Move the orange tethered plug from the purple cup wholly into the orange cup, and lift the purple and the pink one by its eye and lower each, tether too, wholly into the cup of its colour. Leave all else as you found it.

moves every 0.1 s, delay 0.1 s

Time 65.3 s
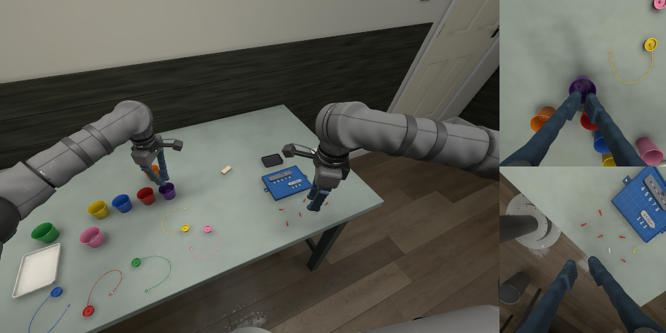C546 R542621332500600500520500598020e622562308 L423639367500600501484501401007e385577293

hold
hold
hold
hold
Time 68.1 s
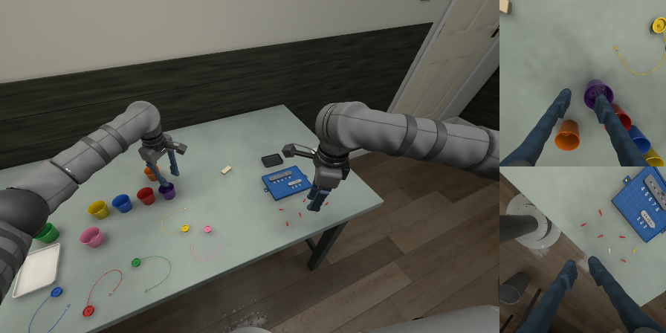C546 R542621332500600500520500598020e622562308 L426642374501600500456500410040e393579297

L500484500
L500491500
hold
hold
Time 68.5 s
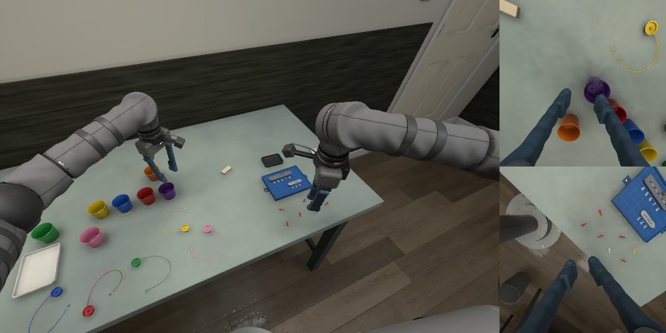C546 R542621332500600500520500598020e622562308 L426638374501600500456500410040e392577298

hold
hold
hold
hold
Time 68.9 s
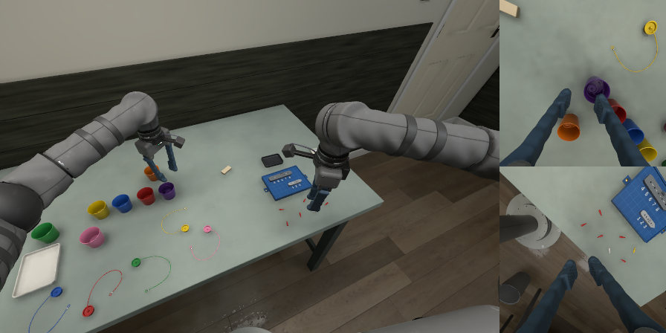C546 R542621332500600500520500598020e622562308 L426638374501600500456500410040e392577298

hold
hold
hold
hold
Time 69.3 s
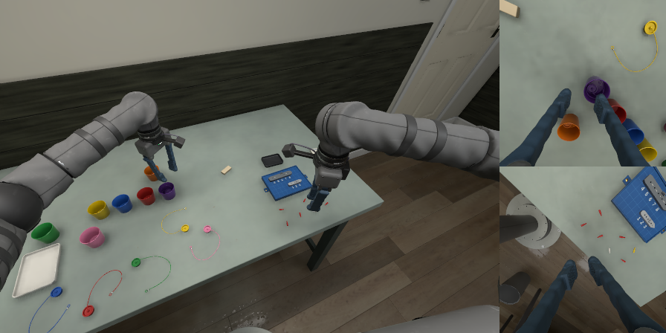C546 R542621332500600500520500598020e622562308 L426638374501600500456500410040e392577298

hold
hold
hold
hold
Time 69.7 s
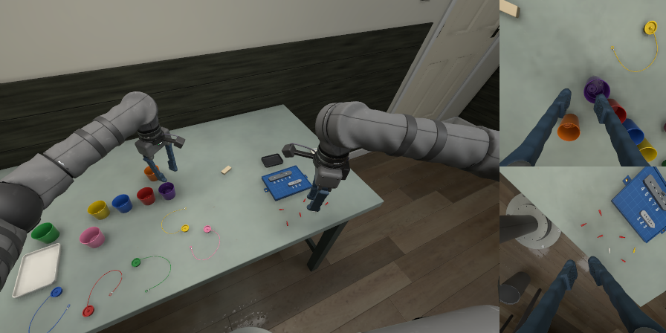C546 R542621332500600500520500598020e622562308 L426638374501600500456500410040e392577298

hold
R490504499 L504493496500498500500
R478509497 L510487491500496501494
R462519495500501500500 L522486479500495501500
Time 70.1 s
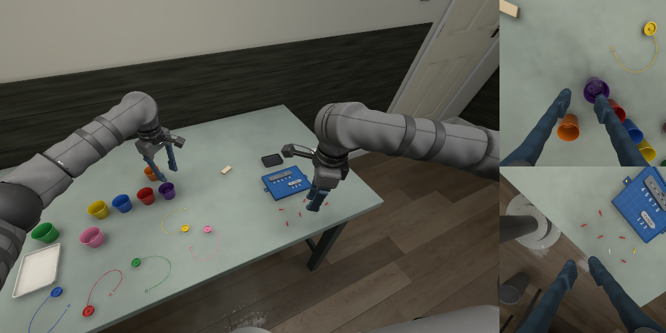C546 R540622332500600500520500598020e620563309 L427636373500600500458500409040e391576298

R453526493 L534492468500495500500
R450534493e458528526 L545499456500496500500
R454538493500501501500 L552505448499496500500
R467537495 L558509443
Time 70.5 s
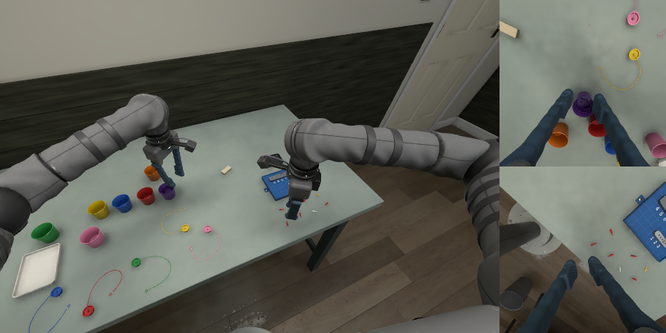C546 R524632330500600500521500598020e607570318 L440634361499600501463501407034e388576295

R480532497 L559513441498497499500e505510499
R491521499501501500500 L559518442499497499500e510514501
L557522444e514517503
L550526451499498500500e517519503
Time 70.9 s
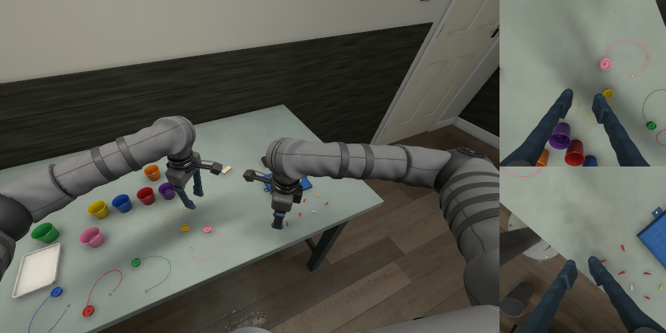C546 R519640329500600500522500598020e602576319 L457638344499600501465501406034e389578295

R500500500 L541529460
L528529472
L517526484499499499500
L508518492
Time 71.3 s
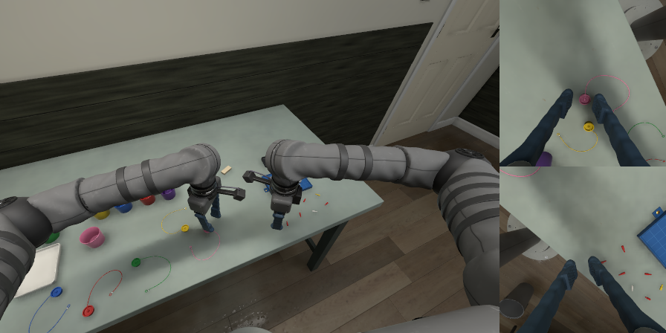C546 R519641329500600500523500597020e602576319 L470649331499600500467500406034e395586296

hold
hold
hold
hold
L499508501500501500481
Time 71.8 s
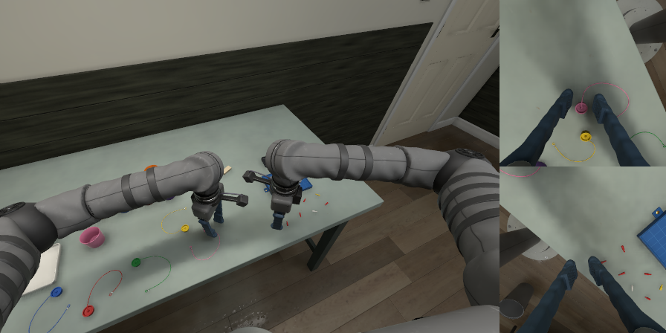C546 R519641329500600500522500597020e602576319 L471651330500600500467500405034e396587295

L499515501
L499521501
L499520500
L499516500
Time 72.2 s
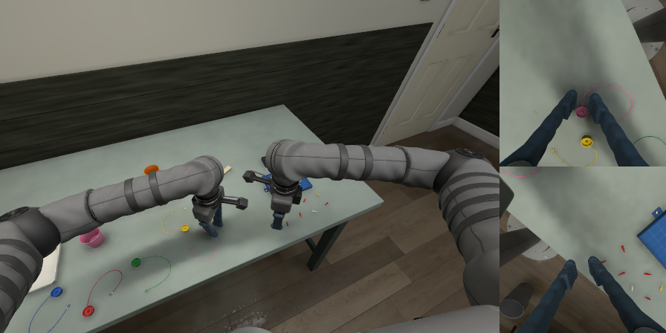C546 R519641329500600500523500597020e602576319 L471656330500600499467499406015e396590294

L499512500
L500507500
L500503500501500500485
hold
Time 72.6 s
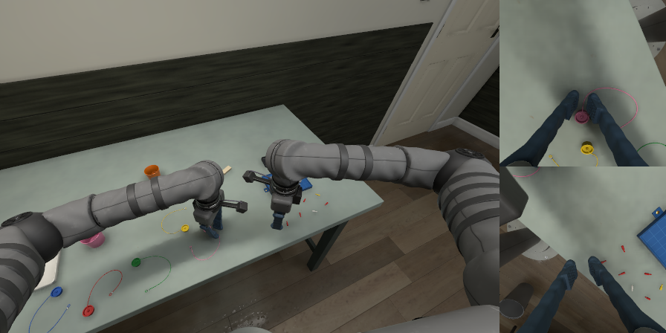C546 R519641329500600500523500597020e602576320 L471659331500600500467500406010e396592293

hold
hold
R498500500500500500510 L500500499
R489499498 L498494499500500498500
R478498496 L496486498500500495500
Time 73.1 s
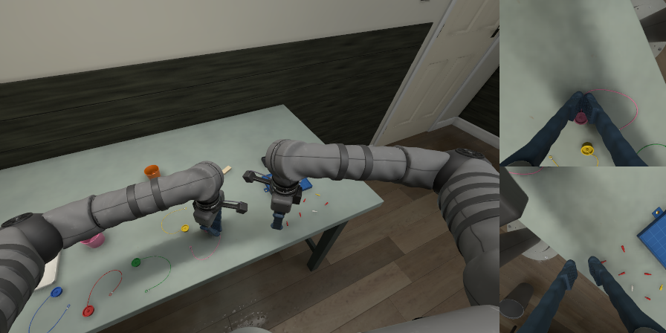C546 R519641329500600500523500597020e601576320 L471659330500600500467500406000e396593292

R462498493 L491479496501499485500
R450498491 L485476493502498475500
R439499489e441504522 L474478489503497468500
R433499488e435505520 L466480487504497465500
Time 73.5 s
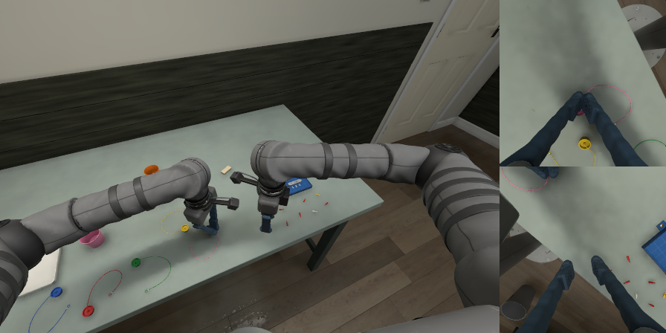C546 R509640327500600500522500597030e592576324 L468654329513599501468505405000e387593287

R431502487e431506516 L461484486504498468500
R431504487500500501500e431506511 L460488486503498471500
R431507488e431507506 L463492488502499477500
R432510488e433509500 L468495490502499482500
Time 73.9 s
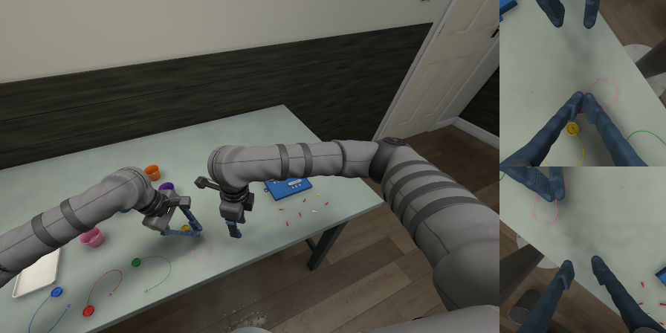C546 R487640323501600500523500597030e570578331 L457648325548588505475519405000e368595261

R436513489e437511496 L475497492501499487500
R443516490e444513492 L482499494501499491500
R456518492e458515490 L490499496
R470518494500500501500 L495500498500500497500
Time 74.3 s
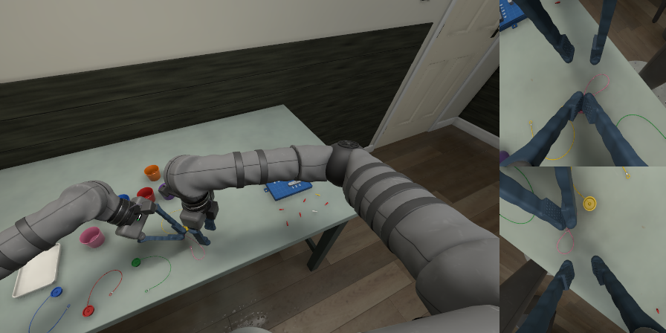C546 R463645319501600500523500597030e544582329 L447647321563577508480525405000e360593246

R484514497 L499500499
hold
hold
hold
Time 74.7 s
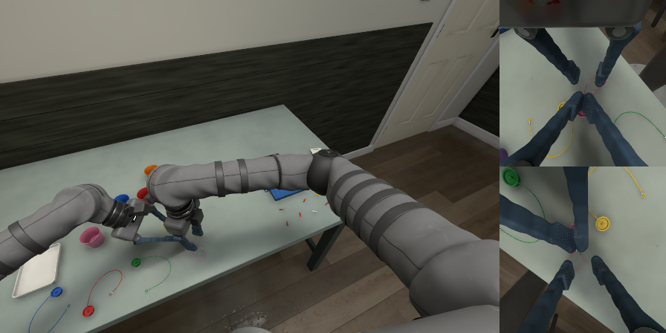C546 R457649318500600499523500597030e540585327 L447647321564576507481525405000e360593246

hold
hold
hold
hold
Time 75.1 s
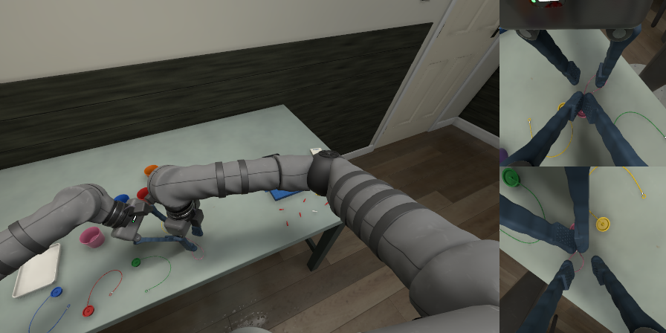C546 R457649318500600500522500597030e541585327 L447647321564576507481525405000e360593246

hold
hold
hold
hold
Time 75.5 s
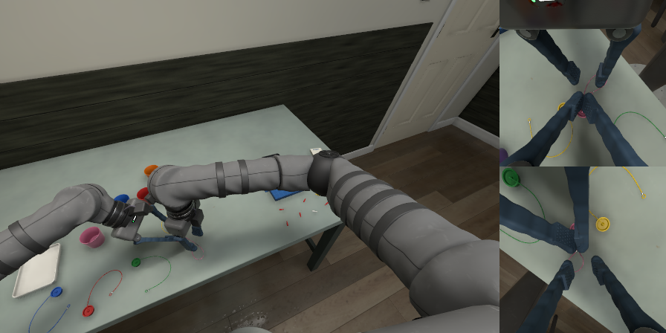C546 R457649318500600500522500597030e541585327 L447647321564576507481525405000e360593246

R502503500500504500488
R504507500500507500500
R505513500500510500500
R504518500500510500500
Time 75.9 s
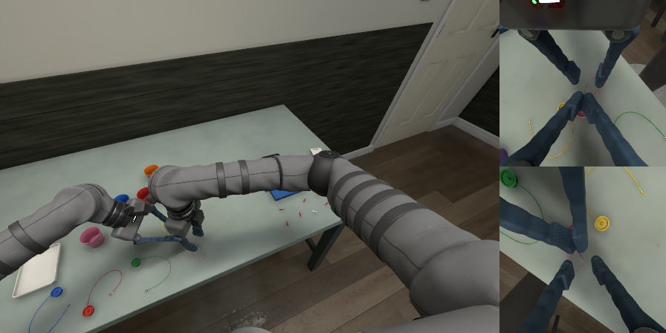C546 R458650318500600500526500597030e541585327 L447647321564576507481525405000e360593246

R502519500
R501518500
R500513500
R500509500
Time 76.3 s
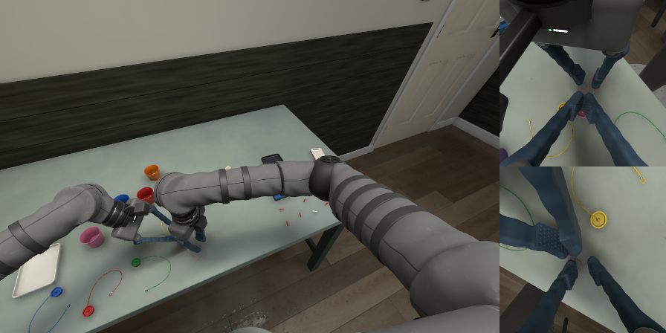C546 R459656318500600500534500594018e542589326 L447647321564576507481525405000e360593246

R500505500
R500503500500500500482
hold
hold
